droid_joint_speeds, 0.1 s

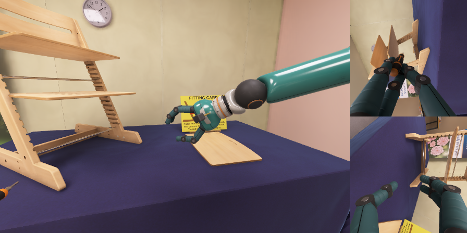R joints 1 91 -13 119 35 -17 51, 484 -389 222, 83 25 -49, 47 15 87, 46, tips 0 -32 145, 12 31 147, -12 32 146. L joints 11 23 -34 113 -22 -16 31, 475 30 162, 85 -53 -2, 8 16 -98, 0, tips 0 -10 148, 12 -37 158, -12 -13 156. Torso joints 484. Base. Head -46 12. Camera 173 -67 356, 68 -70 -20, -72 -70 0

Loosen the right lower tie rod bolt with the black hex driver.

[-0.05, 0.01, 0.03, -0.01, -0.01, 0.04, 0.01, 0.63, 0.000, 0.000, 0.000, 0.000, 0.000, 0.000, 0.000, 0.000, 0.000, 0.00, -0.01, -0.01, 0.01, -0.01, -0.02, -0.01, 1.00, 0.000, 0.001, 0.010, 0.000, 0.000, 0.000, 0.000, 0.059, -0.010, 0.000, 0.077, 0.174, -0.23, 0.00, 0.00]
